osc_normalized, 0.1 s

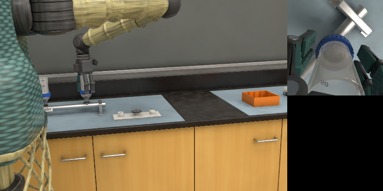R 701 -217 1021, 0 0 -100, -86 -51 0, 72. Base. Camera -891 -430 1357, 97 -4 -23, -5 -100 -4

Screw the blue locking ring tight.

[0.001, 0.001, 0.004, 0.001, 0.000, 0.310, -0.28, 0.000, 0.000, 0.000]
